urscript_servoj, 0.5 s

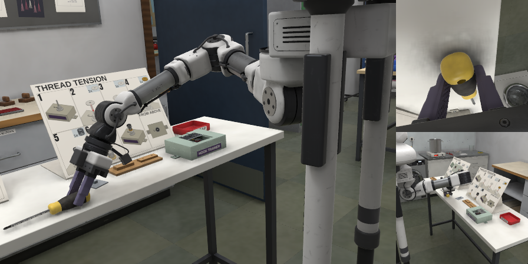R joints 34 104 -106 115 -80 36 172, 676 280 869, 8 56 -83, -99 13 -1, 32. Torso joints 614. Camera -114 725 1259, 63 -73 -28, -77 -63 -7
servoj([0.5948, 1.8147, -1.8451, 2.0036, -1.3878, 0.6297, 3.0069])
rq_move(180)
set_torso([0.614])

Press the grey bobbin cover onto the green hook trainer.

servoj([0.5944, 1.8140, -1.8472, 2.0023, -1.3871, 0.6310, 3.0108])
rq_move(138)
